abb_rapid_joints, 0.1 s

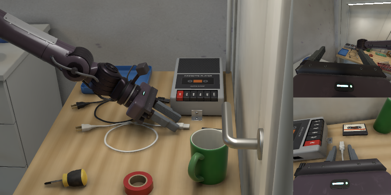R joints 76 7 124 74 0 5 99, 382 -745 819, -5 -82 -56, -100 5 0, 36. L joints 25 37 6 138 -65 4 -99, 421 46 1239, 39 -92 -7, -92 -39 -4, 110. Torso joints 725. Camera -554 -837 1427, 86 15 -49, 13 -99 -7
T_ROB_R: MoveAbsJ [76.2,7.0,124.1,74.3,0.5,4.6,99.3], vmax, fine, tool0;
T_ROB_R: g_MoveTo 35.9;
T_ROB_L: MoveAbsJ [25.4,36.7,6.1,138.3,-64.9,4.0,-99.4], vmax, fine, tool0;
T_ROB_L: g_MoveTo 110.0;
Set_torso [725.3];

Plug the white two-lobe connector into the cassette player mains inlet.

T_ROB_R: MoveAbsJ [75.5,7.4,124.4,73.4,0.2,4.7,99.5], vmax, fine, tool0;
